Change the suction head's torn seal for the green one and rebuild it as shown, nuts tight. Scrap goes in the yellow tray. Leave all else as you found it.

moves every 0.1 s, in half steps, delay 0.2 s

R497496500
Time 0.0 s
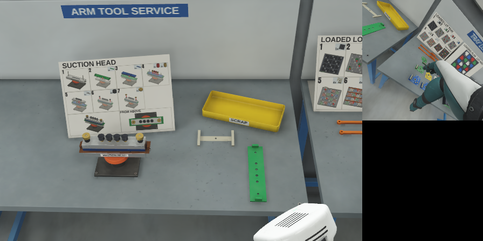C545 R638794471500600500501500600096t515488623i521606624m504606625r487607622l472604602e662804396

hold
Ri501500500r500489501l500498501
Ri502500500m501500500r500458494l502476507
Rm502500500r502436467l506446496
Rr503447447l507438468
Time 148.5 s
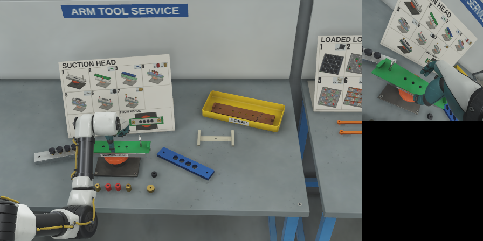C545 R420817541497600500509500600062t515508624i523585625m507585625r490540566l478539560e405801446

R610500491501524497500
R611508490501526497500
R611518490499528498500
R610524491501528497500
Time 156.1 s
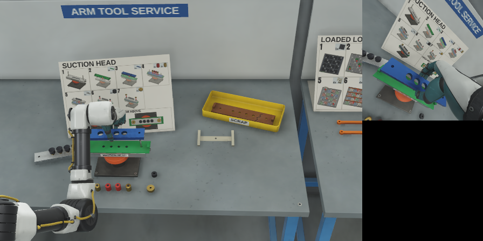C545 R417807541501600501504499600038t514520624i524572625m507573625r489543556l478542551e401800450

hold
hold
R498492497
R496480498
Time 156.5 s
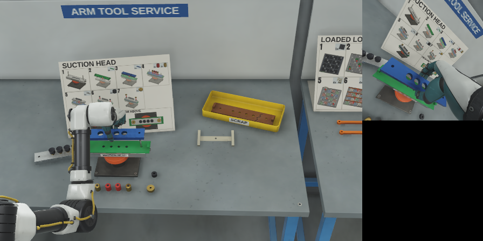C545 R417807541502600502504498600038t515520624i524572625m507573625r489543556l478542551e401800449

R497480499
hold
hold
R498492497
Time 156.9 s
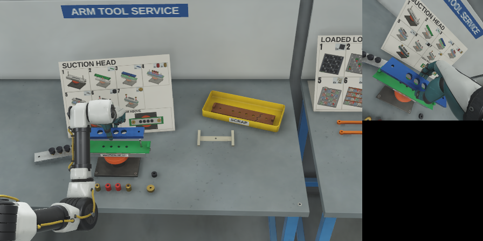C545 R417805541501600501504499600038t516519624i524573625m507573625r489543556l478542551e401799450

hold
hold
hold
R499496498499500503500
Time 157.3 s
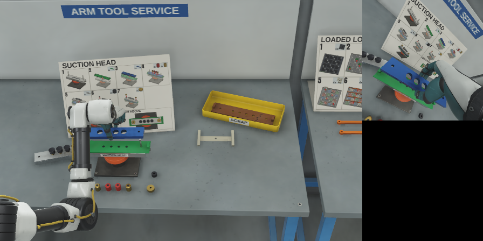C545 R417805541501600501504499600038t516519624i524573625m507573625r489543556l478542551e402799450

R498498497501502504500
R498500497
R498502497501500502500
R497502499
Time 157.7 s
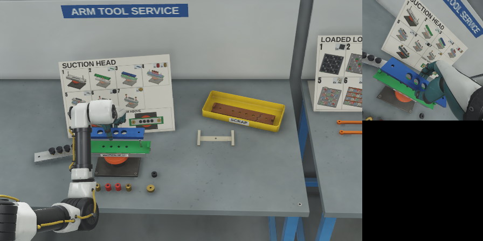C545 R417806540499600501505499600038t516519624i524573625m507573625r489543556l478542551e402799450

R498504501
R497506499
R498506497
R498502497
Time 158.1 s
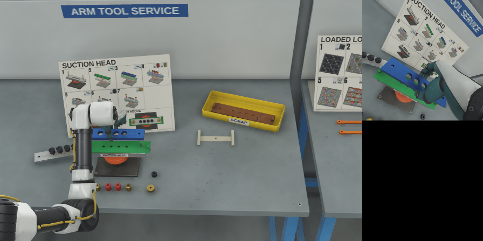C545 R417808541499600501504499600038t516519624i524573625m507573625r489543556l478542551e402800449

hold
hold
R496510498
R496528498
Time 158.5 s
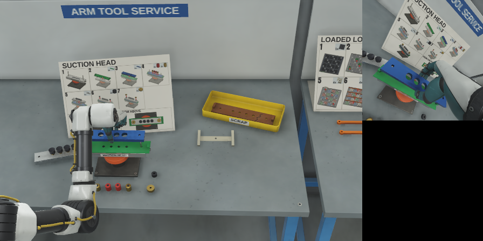C545 R417809541499600501504499600038t516519624i524573625m507573625r489543556l478542551e402800449

R496542498
R499542498
R499536498
R498524497
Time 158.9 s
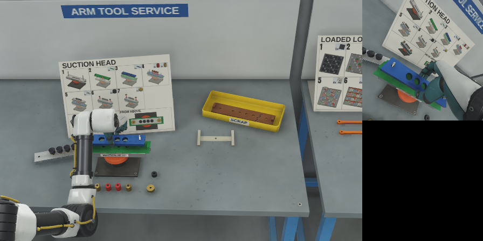C545 R417817541499600501504499600038t516519624i524573625m507573625r489543556l478542551e401803446

R498510497
hold
hold
hold
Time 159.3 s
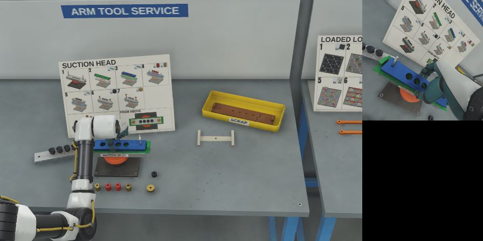C545 R417821541499600502504499600039t516519624i524573626m507573625r489543556l478542551e401804444

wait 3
R499496498t501515497i499492499m500493498
Rt501500500i500499500m500499500
Rt500498500i500502500m500502500
Rt500496500i500504500m500504500
Rt500495500i500506500m500506500r500499502l500499501
R496494498t499496500r500500504l501498505
R496484498t499499500i500502500m500502500r500499505l500499503
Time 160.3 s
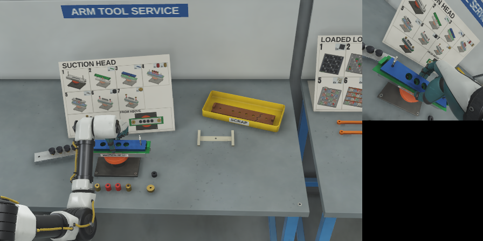C545 R417821541499600502504498600047t516515624i524577626m507577625r490543556l478542551e401804444

R497472495r500499503l501498506
R489464481r501497504
R478462460t500501500
R463478431r500499504
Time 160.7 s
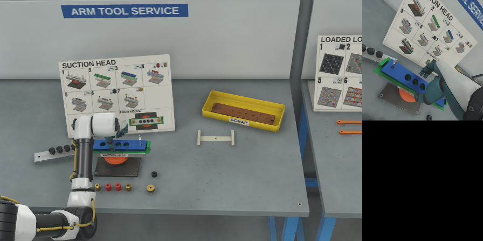C545 R417817539499600502504498600050t515514624i524579626m507579625r490541562l478539557e401803444

R453502411497500499500l500500502
R449528406
R451548413497500499500
R461572427r500500501
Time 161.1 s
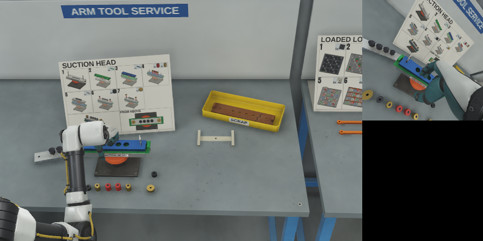C545 R408817523499600501504499600050t515514624i524579626m507579625r490540565l478539559e400811431

R470584448
R483576471
R491558487
R498530497
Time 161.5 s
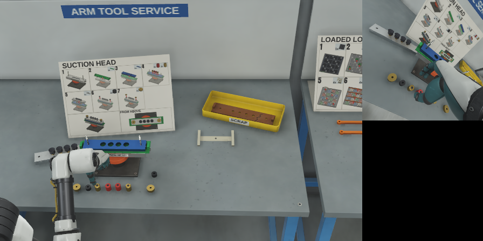C545 R402833511500600500504500600050t515514624i524579626m507579625r490540566l478539560e393817415

R497508499
hold
hold
hold
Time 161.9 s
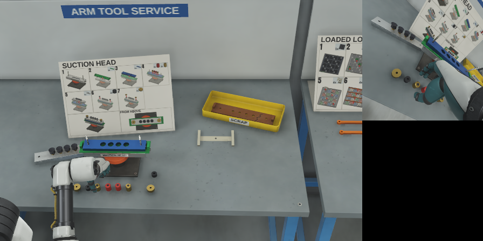C545 R402837511500600500504500600050t515514624i524579626m507579625r490540566l478539560e392817413

hold
hold
R498500501
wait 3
R497512499t500505500i500494500m500495500
R497526499499500498500
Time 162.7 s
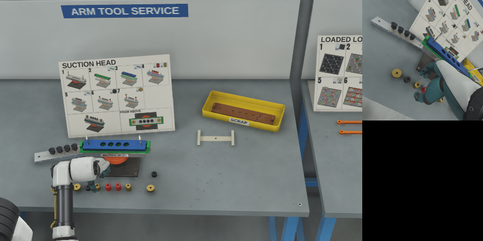C545 R402837511500600500504500600050t515514624i524579626m507579625r490540566l478539560e392817413

R497522499t500505500i500494500m500495500
Rt500504500i500494500m500495500
Rt500504500i500494500m500495500
Rt500504500i500494500m500495500
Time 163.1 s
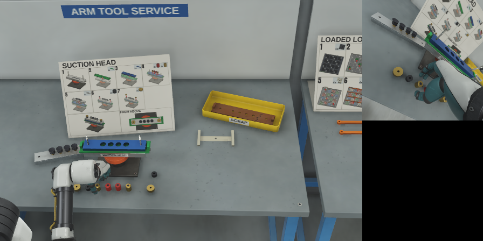C545 R402841511500600500504500600039t515519624i524573626m507574625r490540566l478539560e391818412

Rt500504500i500493500m500495500
Rt500504500i500493500m500495500
Rt500504500i500493500m500495500
Rt500505500i500493500m500495500
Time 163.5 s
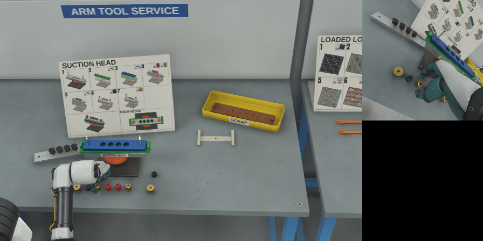C545 R402841511500600500504500600028t515524624i524565626m507567625r490540566l478539560e391818412

Rt500505500i500493500m500495500
Rt500505500i500493499m500495500
Rt500505500i500496499m500495500
Rt500500499i499499499m500495500
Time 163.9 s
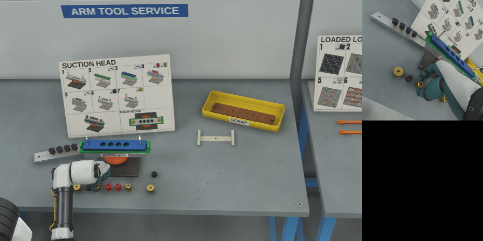C545 R402841511500600500504500600016t515529625i524557626m507561625r490540566l478539560e391818412

Rt500503499i499498499m500499499
Rt500508498i499495499m499498499r500500499l501500499
Rt501513497i499494498m499497498r500500497l501500497
hold
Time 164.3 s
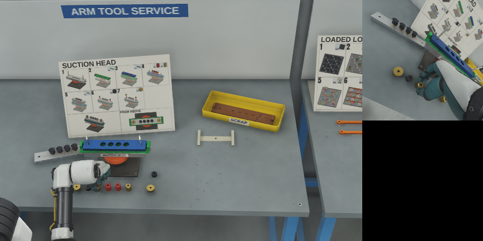C545 R402841511500600500504500600014t515528624i524556626m507559626r490540566l478539560e391818412

Ri498494498m500495498r500500497
Rr500500497l501501497
R497486499m500494497
R497472499r500500497
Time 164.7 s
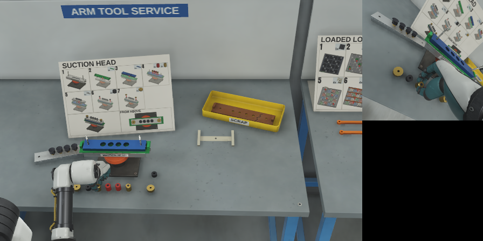C545 R402841511500600500504500600011t515531624i524555626m506559626r490540563l479539557e391818412

R499448503r500500497l500500498
R501430512i499494498l500500498
R502416528t501511497r500501497l500500498
R504412545t501512497l500501498
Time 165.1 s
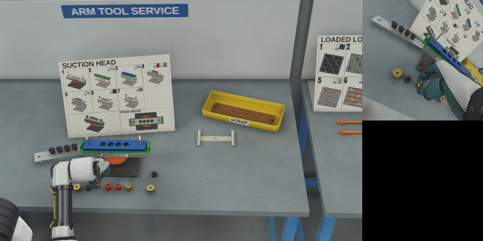C545 R402834511500600500504500600011t515531624i524555626m506559625r490540559l479540554e393817416

R507418565i498494498
R513432580r500501499
R512448590t502512497r500501499l500501499
R511462589t502513496i498493497m500493497
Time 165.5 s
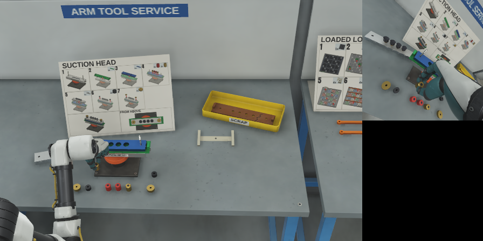C545 R404817522500600500505500600011t514531624i524554626m506559625r490541557l478541552e393811435

R509480571r499502499
R506496549
R503506522
R499508506
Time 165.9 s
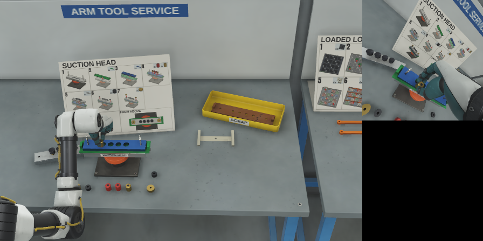C545 R406812539500600499504501600011t515531624i524554626m506559625r490542556l478542551e391803450

R498504497
hold
hold
hold
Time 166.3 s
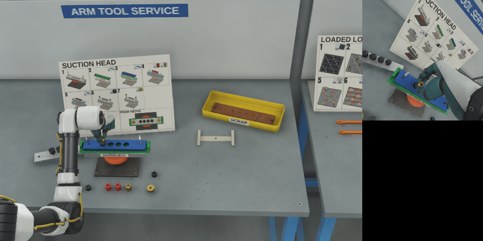C545 R407813541500600500504500600011t515531624i524554626m506559625r490543556l478542551e391803450

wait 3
R498496497
hold
R498496497
hold
hold
R496498501
R495502503
R495504503
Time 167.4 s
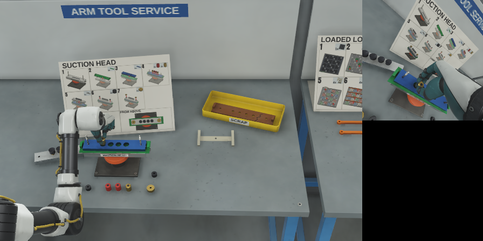C545 R407814541500600500505500600011t515531624i524554626m506559625r490543556l478542551e391804450

R496502501
R496502498
R498504497
R498506497
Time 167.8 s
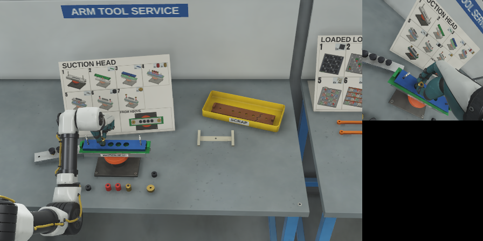C545 R406815542500600500504500600011t515531624i524554626m506559625r490543556l478542551e390804450

R499506498
hold
hold
hold
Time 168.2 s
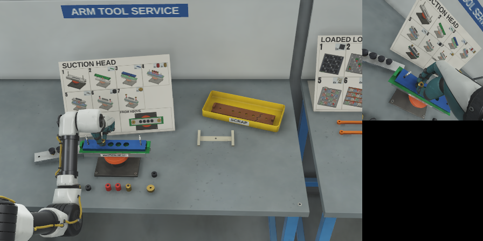C545 R406817542500600500504500600011t515531624i524554626m506559625r490543556l478542551e390804449

R496502498
R496506498
hold
R499498498
hold
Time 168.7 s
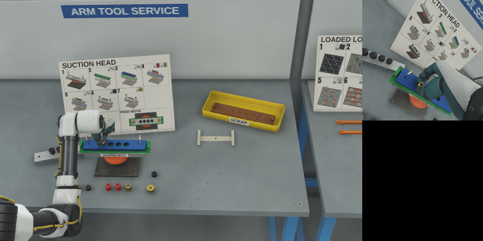C545 R406818542500600500504500600011t515531624i524554626m506559625r490543556l478542551e390805448

hold
R499498498t501507499i499497499m500496499
Rt500501500i500500501m500499500
Rt500498500i500502500m500502500
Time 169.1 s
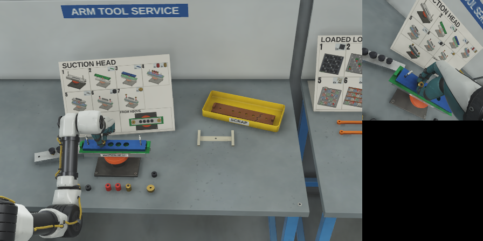C545 R406818542500600500504500600011t515531624i524554626m506559625r490543556l478542551e390805448

Rt500496500i500504500m500505500
Rt500490500i500515499m500511500r500499502l500499501
R496494498t500489500i500520499m500512500r501497503l501497503
R496482498t500496500i500518499m500508500r500498506l500499504
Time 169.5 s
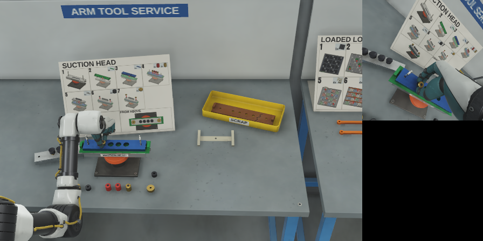C545 R406818542500600500504500600017t514528625i524557626m506562625r490543556l478542551e390805448

R497472495i499507500m500503500r500499504l500499503
R501464480t501503500i500498500r500500503l500501504
R505468458r500501504l501499504
R511486427i500497500l501499504
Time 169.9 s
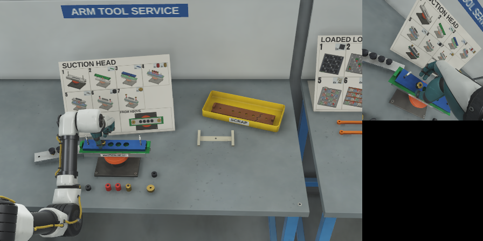C545 R406815541500600500505500600037t515521625i524575625m507572626r490540561l478540555e391804449

R513512405r500500502
R514538399r500500502
R512558407r500499501
R509578427
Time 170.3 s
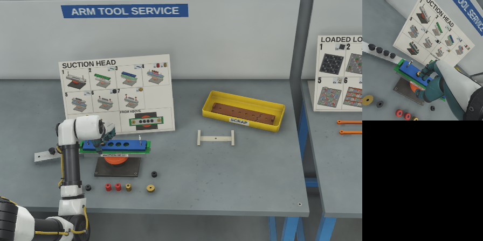C545 R409815525501600500505500600034t515522625i524572625m507572626r490541565l479539559e401810432

R505586446
R502578470
R499558488
R498532497
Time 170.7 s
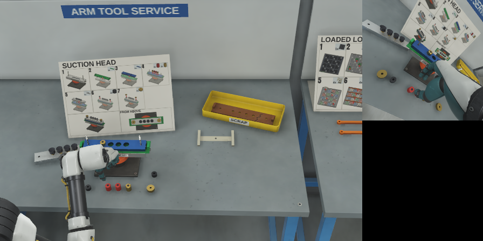C545 R411831511500600500504500600034t515522625i524571625m507572626r490540566l479539559e406813412

hold
hold
hold
hold
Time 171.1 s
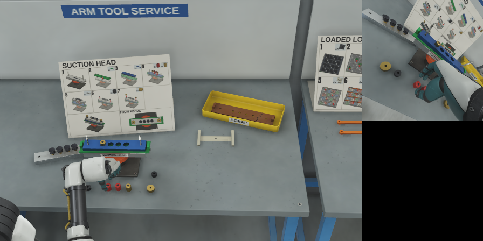C545 R411837510500600500504500600034t515522625i524571625m507572626r490540566l479539559e404814411

hold
hold
R499496503
hold
R498498501
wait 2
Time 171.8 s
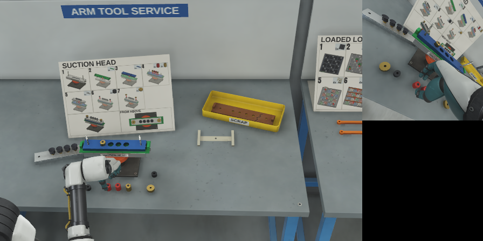C545 R411837511500600500504500600034t515522625i524571625m507572626r490540566l479539559e405814411

R497514499t500505500i500495500m500494500
R497528499
R497522499t500505500i500495500m500494500
Rt500505500i500495500m500494500
Rt500505500i500495500m500494500
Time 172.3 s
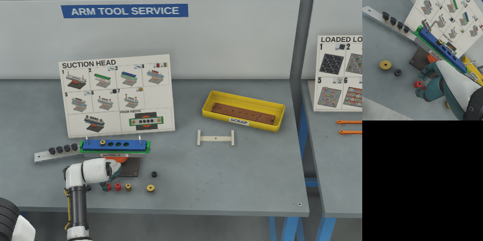C545 R411841510500600500504500600026t515526625i524567625m507567626r490540566l479539559e403814410

Rt500505500i500495500m500494500
Rt500505500i500495500m500494500
Rt499500500i500495500m500499500
Ri500495500
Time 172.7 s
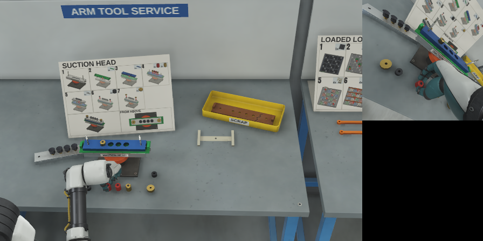C545 R411842511500600500504500600016t515531625i524562625m507561626r490540566l479539559e403815410

Rt500505498i500499499m500496498
Rt501511497i499499499m499494498r500500499l500501499
Rt502514497i499498499m499493498r500500497l501500497
Rt501512497i499496499
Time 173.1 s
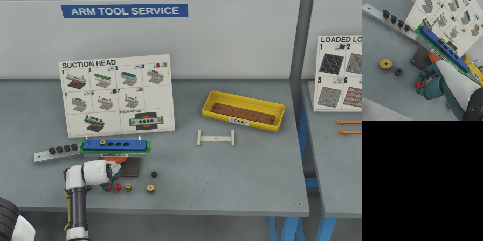C545 R411842511500600500504500600014t515531625i524559625m507560626r490540566l479539559e403815410

R497494499m500493497r500500497l501500497
R498486501i499495498r500500497l501500497
R498472501t500510497
R498450504r500500497l500500498
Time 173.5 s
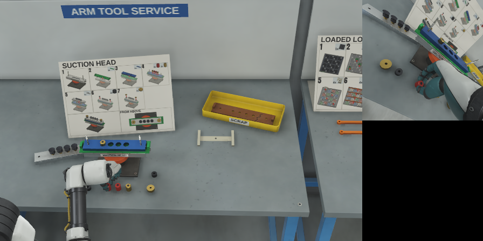C545 R411841510500600500504500600012t516533625i524560626m506560626r490540562l479539556e403814410

R499432510
R501416526r500501497l500501498
R500412543
R502420564
